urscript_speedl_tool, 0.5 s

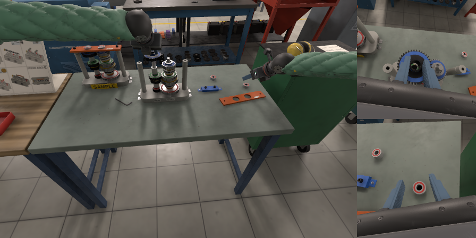R 380 509 806, -30 71 64, 90 0 43, 52. L -115 333 732, 6 71 70, 100 0 -8, 26. Base. Head -6 45. Camera 575, 0 72 69, 100 0 0

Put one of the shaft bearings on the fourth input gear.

speedl(in_tool([-0.054, -0.002, 0.057, 0.00, 0.00, 0.00]), a=5) # right
rq_move(134) # right
speedl(in_tool([-0.052, 0.001, 0.054, 0.00, 0.00, 0.00]), a=5) # left
rq_move(255) # left
set_base([0.000, 0.000, 0.000])
set_head([0.00, 0.00])
